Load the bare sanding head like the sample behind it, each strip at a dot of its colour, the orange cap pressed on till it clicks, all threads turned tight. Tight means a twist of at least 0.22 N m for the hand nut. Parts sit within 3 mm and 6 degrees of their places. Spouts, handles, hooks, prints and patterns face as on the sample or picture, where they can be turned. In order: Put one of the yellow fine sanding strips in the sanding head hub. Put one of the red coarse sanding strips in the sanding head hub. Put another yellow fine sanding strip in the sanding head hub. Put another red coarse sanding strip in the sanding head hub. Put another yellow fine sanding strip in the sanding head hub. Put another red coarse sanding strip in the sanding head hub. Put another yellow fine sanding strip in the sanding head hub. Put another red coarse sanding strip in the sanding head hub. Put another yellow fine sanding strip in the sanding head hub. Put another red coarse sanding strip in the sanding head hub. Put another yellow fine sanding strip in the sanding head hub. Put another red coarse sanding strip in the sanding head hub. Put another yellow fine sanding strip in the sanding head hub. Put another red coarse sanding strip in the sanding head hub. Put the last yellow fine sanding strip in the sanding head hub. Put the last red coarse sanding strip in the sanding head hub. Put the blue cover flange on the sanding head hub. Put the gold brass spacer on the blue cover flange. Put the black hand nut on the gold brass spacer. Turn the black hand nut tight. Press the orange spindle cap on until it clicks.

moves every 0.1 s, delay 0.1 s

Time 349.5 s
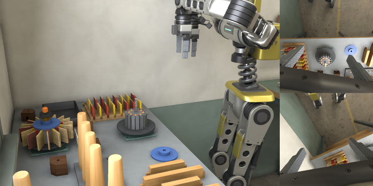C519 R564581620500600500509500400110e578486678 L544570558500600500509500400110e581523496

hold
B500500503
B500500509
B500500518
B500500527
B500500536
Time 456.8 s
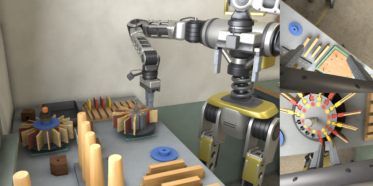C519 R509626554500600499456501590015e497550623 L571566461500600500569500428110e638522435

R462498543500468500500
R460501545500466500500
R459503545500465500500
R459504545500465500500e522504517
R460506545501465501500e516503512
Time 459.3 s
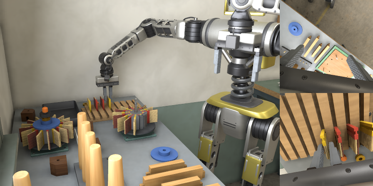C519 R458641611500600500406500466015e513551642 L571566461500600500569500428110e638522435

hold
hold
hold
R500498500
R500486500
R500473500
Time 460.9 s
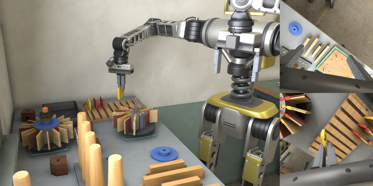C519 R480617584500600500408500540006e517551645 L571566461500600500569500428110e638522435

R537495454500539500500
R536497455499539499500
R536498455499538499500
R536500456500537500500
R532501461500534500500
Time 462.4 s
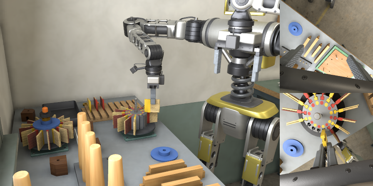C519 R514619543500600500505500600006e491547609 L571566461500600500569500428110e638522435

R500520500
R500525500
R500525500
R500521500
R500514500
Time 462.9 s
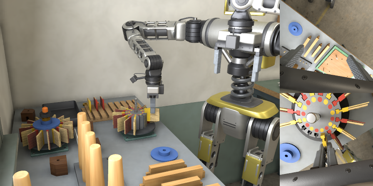C519 R514631543500600500505500600006e490551607 L571566461500600500569500428110e638522435

R500507500
R500503500
hold
hold
R500500500 L500497500
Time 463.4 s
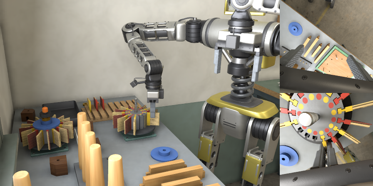C519 R514635543500600500505500600006e490553606 L571566461500600500569500428110e638522435

L500497500
hold
hold
R500500500500500500510
R500500500500500500509
hold
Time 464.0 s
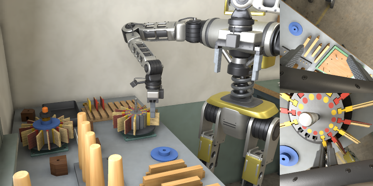C519 R514635543500600500505500600011e490553606 L571565461500600500569500428110e638522436

hold
hold
R500491500
R500483500500499500500
R496482504500496500500
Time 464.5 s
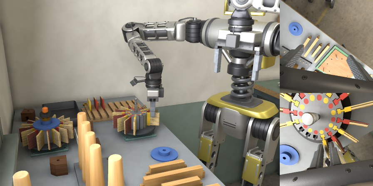C519 R514632543500600500505500600015e490553607 L571566461500600500569500428110e638522436

R491485509500492500500
R482488518500484500500
R473492528500476500500
R465496536500470500500
R461498541500465500500
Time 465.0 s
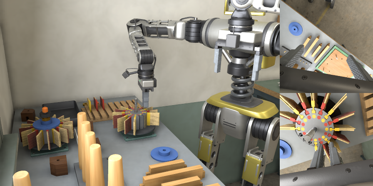C519 R504625553500600500475500597015e495549620 L571566461500600500569500428110e638522436

R459500542500463500500
R459502542500462500500
R459503542500462500500
R459504542500462500500
R459505542500462500500
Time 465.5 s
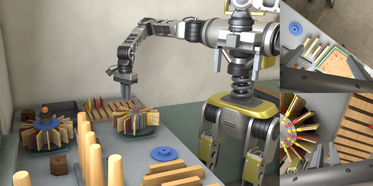C519 R481626576501600499419501558015e509550638 L571566461500600500569500428110e638522436

R458506542500462501500
R459507542500462501500
R460508541501463501500
R463509537501466501500
R469509531500471500500
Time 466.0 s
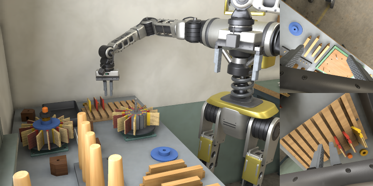C519 R458630599501600500400501492015e512549641 L571565461500600500569500428110e638522436

R479510522500480500500
R487510513500488501500
R494506506
R499502501501498500500
hold
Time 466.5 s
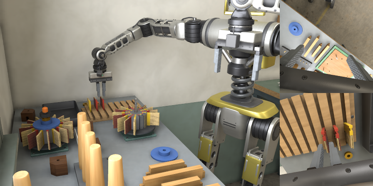C519 R450634608500600500406500466015e509550638 L571565461500600500569500428110e638522436

R500500500500500500500
hold
L500498500
R500502500
R501505501
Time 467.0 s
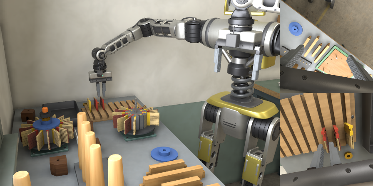C519 R450634608501600500406501466015e508550638 L571565461500600500569500428110e638522436

R501511501
R500516501
R500514500
R500509500
R500505500
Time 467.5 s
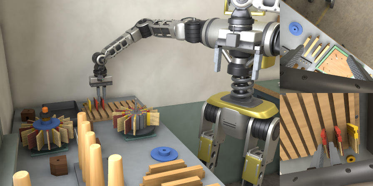C519 R450640608501600500406501466015e507550636 L571565461500600500569500428110e638522436

R500502500500500501485
hold
hold
hold
R500499500
R500488500
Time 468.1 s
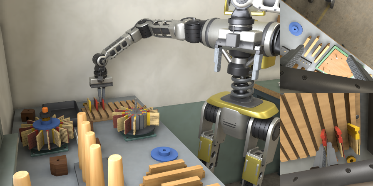C519 R450641608500600500406500466006e507551636 L571565461500600500569500428110e638522436

R500475500
R501470499500502499500
R503472496500504499500
R510472488500511500500
R518470479500519500500
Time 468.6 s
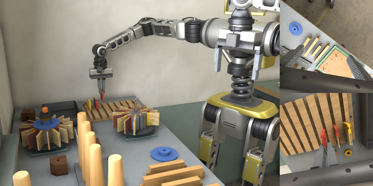C519 R451628607500600500404500471006e510549640 L571565461500600500569500428110e638522436

R525469471500527500500
R530468464500533500500
R533469461500537499500
R535471460499539499500
R536474458499539499500
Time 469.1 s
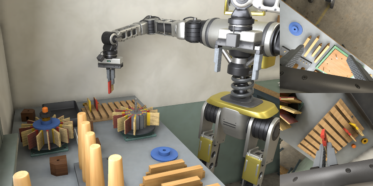C519 R467610589500600500404500529006e514548643 L571565461500600500569500428110e638522436

R536476458500539499500
R535479458500540500500
R535482458500540500500
R535486458500540499500
R535489458500540499500e476496471
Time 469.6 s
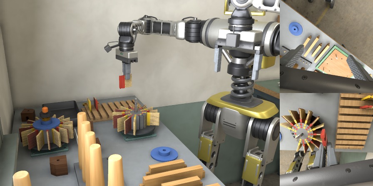C519 R487598566499600500449500586006e507548637 L571565461500600500569500428110e638522436

R535495459500540499500e475493467
R535500459500540500500
R534511461500538500500
R530522464499534500500
R523532472499527500500
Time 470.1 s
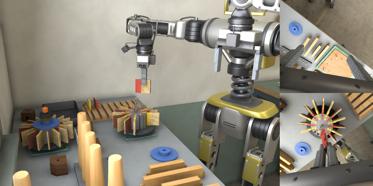C519 R506600544499600501519499598006e494545617 L571565461500600500569500428110e638522436

R516540482499519500500
R509538490499511500500
R503529496
R500517499500501500500
hold
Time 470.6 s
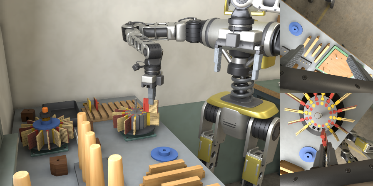C519 R513618536500600500542500591006e489552604 L571565461500600500569500428110e638522436

hold
hold
R500502501500500499500
R500505500499500499500
R500509500
R500514500e500502498
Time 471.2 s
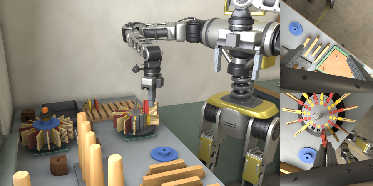C519 R513619536500600499543500591006e490553604 L571565461500600500569500428110e638522436

R500521500
R500525500
R500525500
R500521500
R500514500
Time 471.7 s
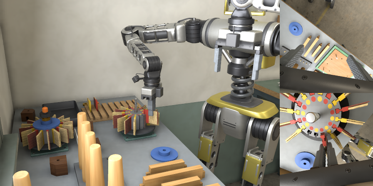C519 R513631536501600499542501591006e490557603 L571565461500600500569500428110e638522436

R500507500
hold
hold
R500501500500500500510
R500501500500500500509
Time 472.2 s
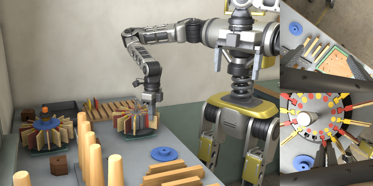C519 R513635536500600499543501591006e490558602 L571565461500600500569500428110e638522436

hold
hold
R500497500
R500486500
R499473501500499500500
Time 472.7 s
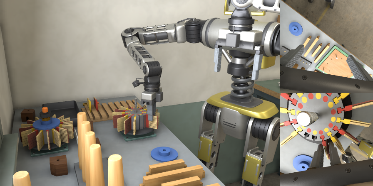C519 R513634536500600499542501591015e490558602 L571565461500600500569500428110e638522436

R495461504500496500500
R490453508500491500500e503477517
R481456517500483500500
R471464525501475500500
R463476532501467499500
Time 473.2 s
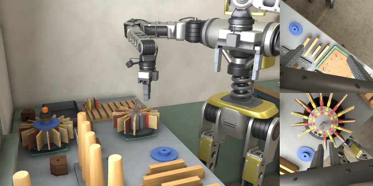C519 R506612542500600499524501597015e492549611 L571565461500600500569500428110e638522436

R457487536500462499500
R455497538500461500500
R454504539500460501500
R454509539500459501500
R455512539500459501500
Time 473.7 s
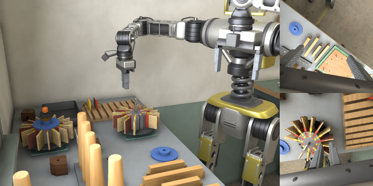C519 R482608562501600499454501589015e502548630 L571565461500600500569500428110e638522436

R455515538500460501500
R455518538500460500500
R456521538501460500500
R456522537500461501500
R456524536500461501500
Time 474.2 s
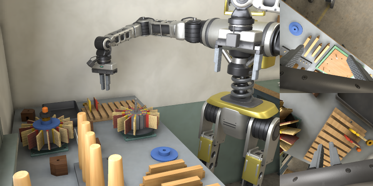C519 R457617583501600500406501534015e505549635 L571565461500600500569500428110e638522436

R458526535500462501500
R462526531500466501500
R468524526500471501500e486504480
R478520517500479501500
R486514508500488501500
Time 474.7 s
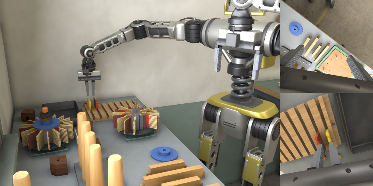C519 R436631601500600500404500473015e500552627 L571565461500600500569500428110e638522436

R495509503 L500500500
hold
hold
R500500500
R500501500500499500500
R500503500
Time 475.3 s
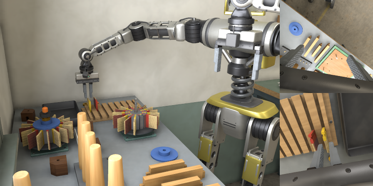C519 R434634602500600500406500466015e498553624 L571565461500600500569500428110e638522436

R501506500
R501512500
R500516500
R500514500
R500508500
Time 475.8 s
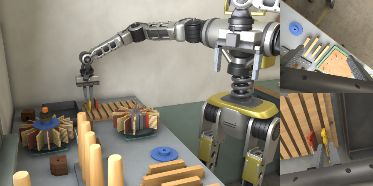C519 R434639602500600500406500466015e497554622 L571565461500600500569500428110e638522436

R500504500
R500502499500500500485
hold
hold
hold
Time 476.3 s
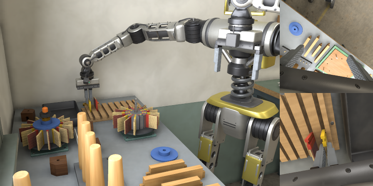C519 R434641602500600501406500466006e497555621 L571565461500600500569500428110e638522436

R500497500
R500486500
R500474500
R501471500500501500500
R504474497500504499500
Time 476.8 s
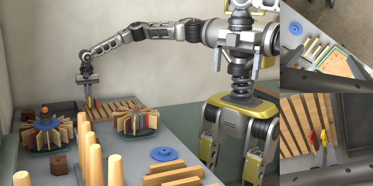C519 R434634602500600500406500466006e498553624 L571565461500600500569500428110e638522436

R511476489500512499500
R519476481500521500500
R527475473500529500500
R533475468500535500500
R535477466500538500500
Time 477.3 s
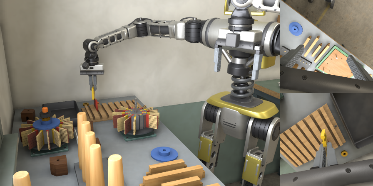C519 R444620592500600500400500502006e502550631 L571565461500600500569500428110e638522436

R535479465500538499500
R535480465500538499500
R535481465500539499500
R536483465499539499500
R536485464499539500500
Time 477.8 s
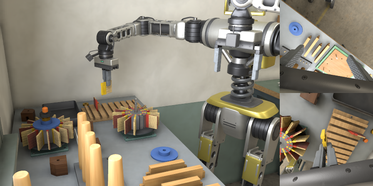C519 R464608573500600500427500568006e504548633 L571565461500600500569500428110e637522436

R535486465500539500500
R535487465500539499500
R535488465500539499500e487494481
R535490465500539499500
R534492465500539500500
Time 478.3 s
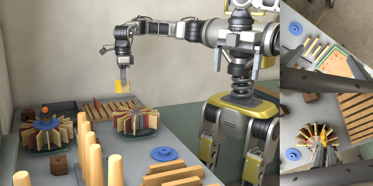C519 R484601554500600500491500600006e499547626 L571565461500600500569500428110e638522436

R535496465500539500500
R535500465500539500500
R534504467500538499500
R529511472499532499500e489498467
R522519478499525500500
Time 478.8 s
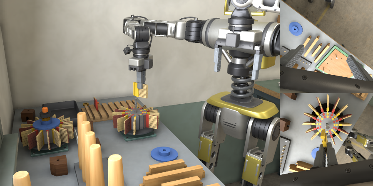C519 R503601535500600500559500581006e491545608 L571565461500600500569500428110e638522436

R513528487500515500500
R506534495500507500500
R502531498
R500525500
R500514500
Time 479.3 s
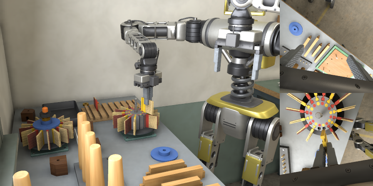C519 R508616530500600500573500568006e488550599 L571565461500600500569500428110e638522436

R500504500
hold
hold
R499502501500501500500
R499505501
R499509501
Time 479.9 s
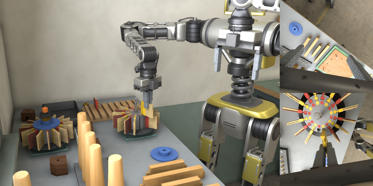C519 R508619531500600500574500567006e488551599 L571565461500600500569500428110e638522436

R500513501
R500520500
R500526500
R500526500
R500521500e500505497
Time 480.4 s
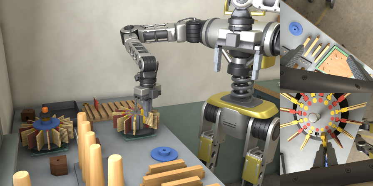C519 R508629531500600500574500567006e488555598 L571565461500600500569500428110e638522436

R500513500
R499507500
hold
hold
hold
R500500500500500500510
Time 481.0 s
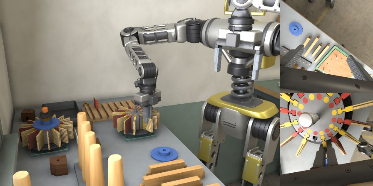C519 R508635531500600499574500567006e489557597 L571565461500600500569500428110e638522436

R500500500500500500509
hold
hold
R500493500
R500482500
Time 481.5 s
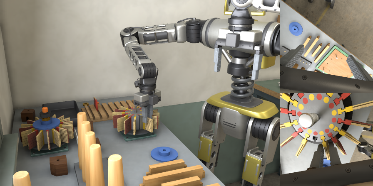C519 R508635531500600499574500567015e489557597 L571565461500600500569500428110e638522436

R498468502500501500500
R495456506
R488453514500502500500
R480459523500504499500
R472470532500505499500
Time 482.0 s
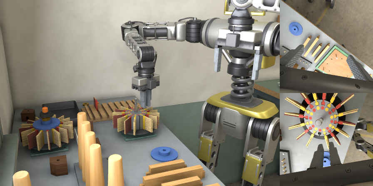C519 R505616534500600499575501566015e489550604 L571565461500600500569500428110e638522436

R466481539500505500500
R463491543501506500500
R462499543501507500500
R462506543500507500500
R462511543500506501500
